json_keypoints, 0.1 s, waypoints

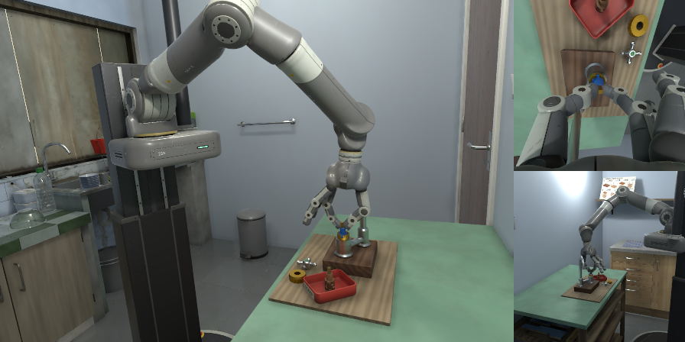R 468 339 142, -11 -5 -99, -90 -43 12, 2, tips 0 -13 173, 30 95 176, 0 12 178, -30 96 176. Base. Camera 980 -363 473, -77 61 -20, 63 77 -8
{"arm": {"points": [481.0, 345.7, 261.2, 478.1, 344.0, 140.8, 458.5, 334.7, 143.3], "thumb": [0.0, -12.7, 173.2], "index": [30.3, 94.9, 175.9], "middle": [0.0, 12.5, 177.6], "ring": [-30.3, 95.7, 176.0]}, "base": [0.0, 0.0, 0.000]}

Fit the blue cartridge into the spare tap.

{"arm": {"points": [481.3, 345.7, 261.6, 478.3, 343.8, 141.2, 460.3, 335.3, 143.4], "thumb": [0.0, -13.7, 172.8], "index": [30.3, 95.6, 175.9], "middle": [0.0, 11.4, 176.3], "ring": [-30.3, 96.6, 175.9]}, "base": [0.1, 0.0, 0.000]}
